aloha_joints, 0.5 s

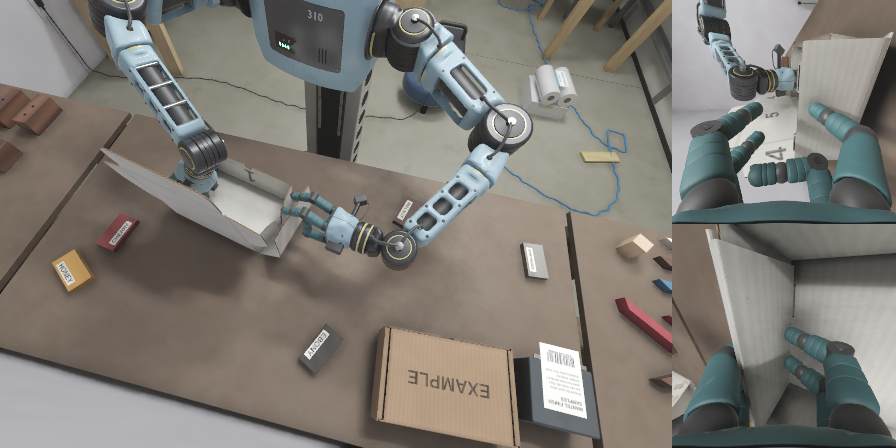R joints 103 12 -120 85 -85 91 158, 481 -129 826, 1 -48 -88, -1 88 -48, 6, tips 19 -15 132, 19 7 129, -19 7 129, -19 -15 132. L joints 71 67 -88 89 -8 65 76, 482 173 942, 1 -99 -13, 0 13 -99, 47, tips 19 33 131, 19 -30 131, -19 -30 131, -19 -21 84. Torso joints 609. Base. Camera 728 350 1489, -43 -15 -89, -43 90 6
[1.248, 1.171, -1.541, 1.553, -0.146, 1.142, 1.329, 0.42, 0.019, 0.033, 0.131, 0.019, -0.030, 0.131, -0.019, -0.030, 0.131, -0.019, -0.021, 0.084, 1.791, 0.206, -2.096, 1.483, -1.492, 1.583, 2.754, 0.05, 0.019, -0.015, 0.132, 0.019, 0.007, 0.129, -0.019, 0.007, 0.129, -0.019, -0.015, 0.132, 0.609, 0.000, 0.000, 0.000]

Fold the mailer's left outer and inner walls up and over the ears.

[1.115, 1.047, -1.475, 1.584, 0.047, 1.047, 1.176, 0.39, 0.019, 0.030, 0.131, 0.019, -0.030, 0.131, -0.019, -0.031, 0.131, -0.019, -0.021, 0.084, 1.785, 0.186, -2.104, 1.467, -1.494, 1.595, 2.756, 0.00, 0.019, -0.006, 0.129, 0.019, 0.002, 0.129, -0.019, 0.003, 0.129, -0.019, -0.003, 0.127, 0.609, 0.000, 0.000, 0.000]
